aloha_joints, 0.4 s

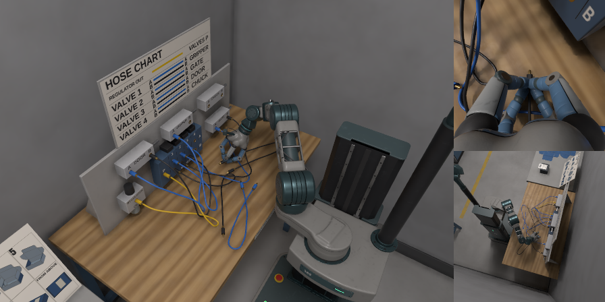R joints 101 41 57 75 -52 49 65, -170 -565 26, 47 -28 -84, -87 -30 -39, 6, tips 0 -10 153, 7 0 153, 0 15 155, -14 0 156. Torso joints 580. Base. Camera 788 41 1146, -62 -39 -69, -54 84 1
[1.761, 0.712, 0.986, 1.301, -0.905, 0.862, 1.128, 0.04, 0.000, -0.010, 0.153, 0.007, 0.000, 0.153, 0.000, 0.015, 0.155, -0.014, 0.000, 0.156, 0.580, 0.000, 0.000, 0.000]

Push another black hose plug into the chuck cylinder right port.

[1.765, 0.708, 0.982, 1.299, -0.913, 0.867, 1.138, 0.00, 0.000, 0.006, 0.142, -0.019, 0.000, 0.133, 0.000, -0.017, 0.133, 0.019, 0.000, 0.132, 0.580, 0.000, 0.000, 0.000]
